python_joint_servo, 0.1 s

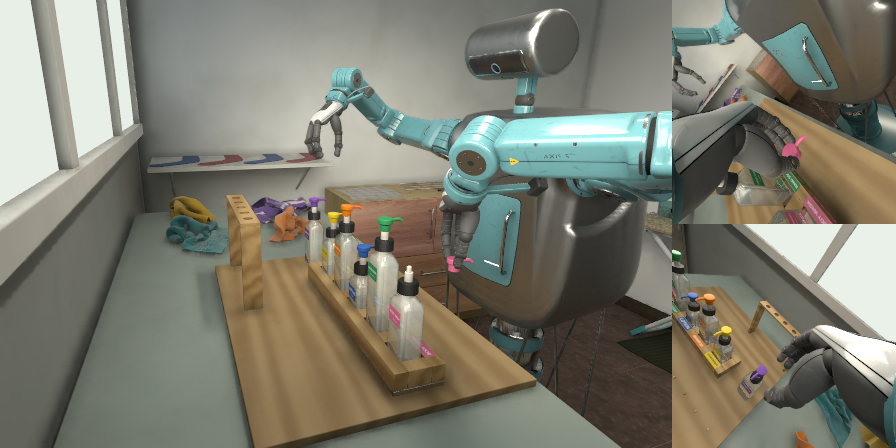R joints 126 90 -86 120 107 -79 20, 391 -342 312, -6 19 -98, 95 32 0, 44, tips 15 17 124, 24 77 125, 6 76 126. L joints 124 62 -112 127 131 -60 -56, 327 168 193, 0 0 -100, 31 95 0, 18, tips 14 -30 124, 25 -62 126, 7 -63 125. Torso joints 298. Base. Camera 749 745 447, -32 -90 -28, -94 33 2
right.servo_j([2.205, 1.564, -1.507, 2.091, 1.868, -1.379, 0.349])
right.gripper.move(0.044)
right.move_thumb(0.015, 0.017, 0.124)
right.move_index(0.024, 0.077, 0.125)
right.move_middle(0.006, 0.076, 0.126)
left.servo_j([2.165, 1.090, -1.951, 2.222, 2.282, -1.052, -0.973])
left.gripper.move(0.018)
left.move_thumb(0.014, -0.030, 0.124)
left.move_index(0.025, -0.062, 0.126)
left.move_middle(0.007, -0.063, 0.125)
torso.move(0.298)
base.move(0.000, 0.000, 0.000)

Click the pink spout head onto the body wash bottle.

right.servo_j([2.205, 1.563, -1.507, 2.090, 1.867, -1.379, 0.349])
right.move_thumb(0.015, 0.018, 0.124)
left.servo_j([2.151, 1.032, -1.893, 2.016, 2.353, -1.179, -1.064])
left.gripper.move(0.003)
left.move_thumb(0.017, -0.050, 0.118)
left.move_index(0.023, -0.050, 0.122)
left.move_middle(0.006, -0.055, 0.122)
